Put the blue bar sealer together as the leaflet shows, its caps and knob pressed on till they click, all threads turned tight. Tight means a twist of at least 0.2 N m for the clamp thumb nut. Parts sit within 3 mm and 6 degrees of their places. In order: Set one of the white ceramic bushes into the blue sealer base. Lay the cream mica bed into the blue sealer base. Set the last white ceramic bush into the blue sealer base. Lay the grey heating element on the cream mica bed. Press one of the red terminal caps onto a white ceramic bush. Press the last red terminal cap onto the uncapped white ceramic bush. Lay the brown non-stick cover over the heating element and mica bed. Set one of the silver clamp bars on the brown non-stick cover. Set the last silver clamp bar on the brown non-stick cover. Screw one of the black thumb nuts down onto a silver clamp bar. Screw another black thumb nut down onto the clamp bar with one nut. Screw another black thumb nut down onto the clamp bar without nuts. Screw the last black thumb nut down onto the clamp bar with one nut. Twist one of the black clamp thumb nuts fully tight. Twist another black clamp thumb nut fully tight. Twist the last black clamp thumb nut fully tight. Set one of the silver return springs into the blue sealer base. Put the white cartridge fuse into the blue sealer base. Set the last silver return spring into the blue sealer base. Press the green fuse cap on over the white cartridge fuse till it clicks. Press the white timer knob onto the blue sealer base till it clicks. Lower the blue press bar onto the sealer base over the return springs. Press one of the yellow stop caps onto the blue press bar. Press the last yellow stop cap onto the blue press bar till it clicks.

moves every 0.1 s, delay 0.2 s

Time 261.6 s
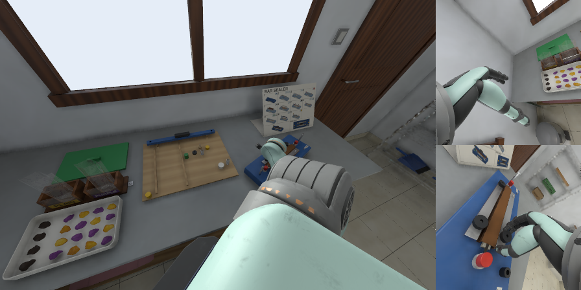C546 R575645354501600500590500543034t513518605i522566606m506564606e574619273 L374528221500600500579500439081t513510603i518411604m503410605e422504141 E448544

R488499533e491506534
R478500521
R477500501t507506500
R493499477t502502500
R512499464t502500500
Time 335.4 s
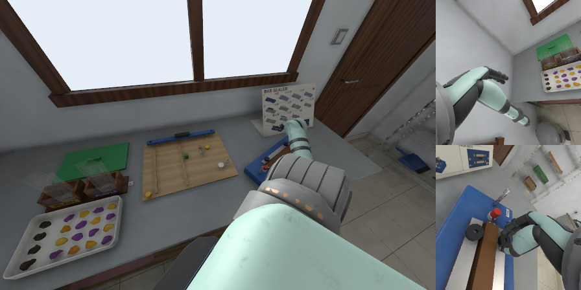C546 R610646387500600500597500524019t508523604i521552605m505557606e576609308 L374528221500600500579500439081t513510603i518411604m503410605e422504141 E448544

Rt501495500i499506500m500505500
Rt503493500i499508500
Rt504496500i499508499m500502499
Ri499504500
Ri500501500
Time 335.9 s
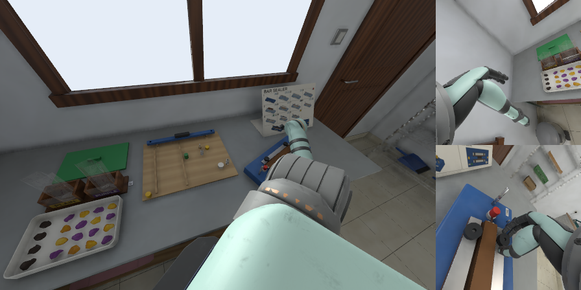C546 R611646387500600499597500524029t509518604i521559605m505562606e576609308 L374528221500600500579500439081t513510603i518411604m503410605e422504142 E448544

Rm501500500
Ri500499500
R500497499
R500497499500496500500
R500498500500478500500t501501500
R500498500500458501500
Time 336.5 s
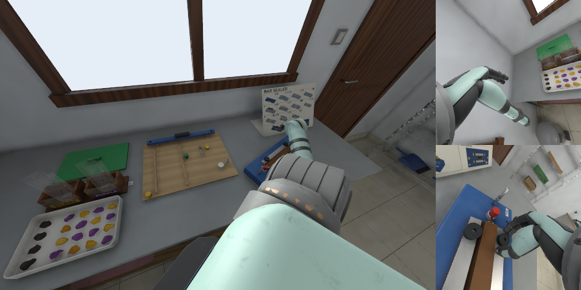C546 R611646387500600499597500525033t512516604i520562605m506562605e576609308 L374528221500600500579500439081t513510603i518411604m503410605e422504142 E448544

R500498498501449501500
R501497498501451501500
R501498499501470501500
R500500500
R499500501500498500500
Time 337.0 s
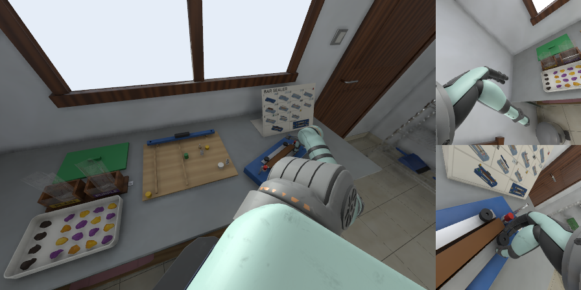C546 R610646387500600499554501584032t513517604i520562605m506562605e590601295 L374528221500600500579500439081t513510603i518411604m503410605e421504142 E448544

R498500501
hold
Ri501501501
hold
Ri502501501
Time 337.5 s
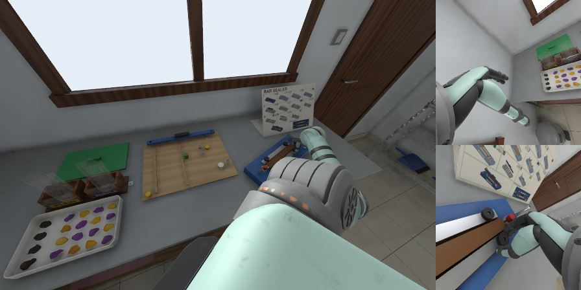C546 R611646387500600499550500586032t513517604i519561605m506562605e592600294 L374528221500600500579500439081t513510603i518411604m503410605e422504142 E448544

hold
Ri502502500
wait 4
Ri502503500
hold
hold
hold
Ri502503501
hold
hold
R497499502t500504500i501496500m500495500
Ri500495500
R497499503t500504500i500495500m500495500
R497499502500501500500t500504500i500495500m500495500
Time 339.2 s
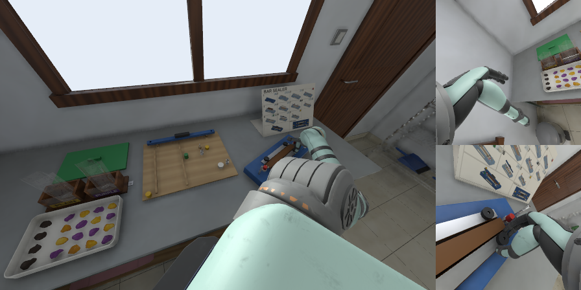C546 R611646387500600499551500586031t513518604i520561605m506561605e591600294 L374528221500600500579500439081t513510603i518411604m503410605e421504142 E448544

R497499501500510500500t500501500i501501500m500495500
R498499500500518500500t500499500m500497500
R498499500500520500500t501510498i500495499m499495498
R498499500500519500500t503521493i499489497m499490495
R499499500500516500500t504529489i498485495m499486493
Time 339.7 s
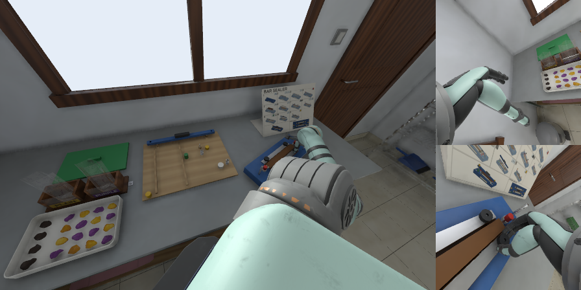C546 R610646387500600500562500578023t512521604i520557605m506556606e589602295 L374528221500600500579500439081t513510603i518411604m503410605e421504142 E448544

R499498500500514500500t505527489
R499498500500513500500t506527489i498487495m499485493
R500498500500513499500
R500498500500512499500t509527490
R500498499500512500500t510527489i497488496
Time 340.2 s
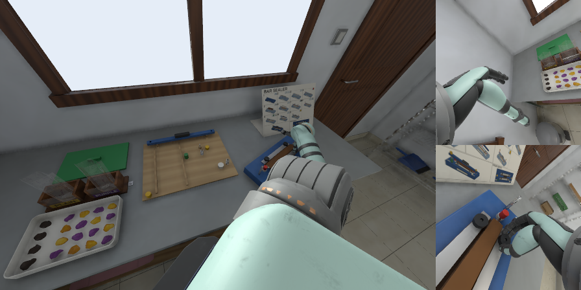C546 R610646387499600500582501557018t508524603i520553605m505555605e584606300 L374528221500600500579500439081t513510603i518411604m503410605e422504142 E448544

R500498499500511500500
R500498499500510500500t512527489e495501507
R500498498500509500500
R500498497500509500500
R500498497500510500500
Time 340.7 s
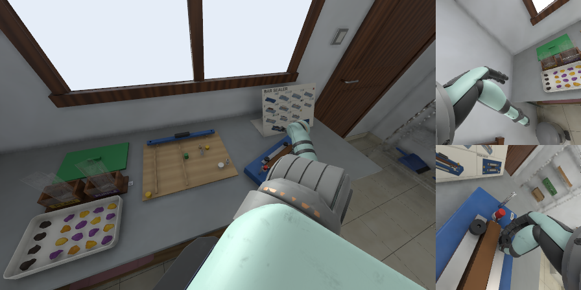C546 R610646388500600500592500538017t509524604i520551604m505556605e580608304 L374528221500600500579500439081t513510603i518411604m503410605e422504141 E448544

R500498497499510500500
hold
R500498497500502499500t510526489m500482492
hold
R500498496500501500500
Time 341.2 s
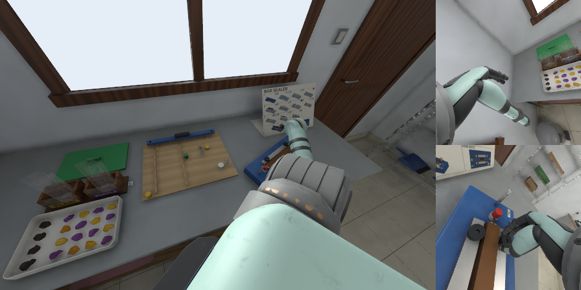C546 R610646388499600500597501525016t509525603i520551604m505556605e576609307 L374528221500600500579500439081t513510603i518411604m503410605e422504141 E448544

hold
R500498498500505500500
R500498498500508500500t511526489
R500498498500509500500
R500498498500510500500
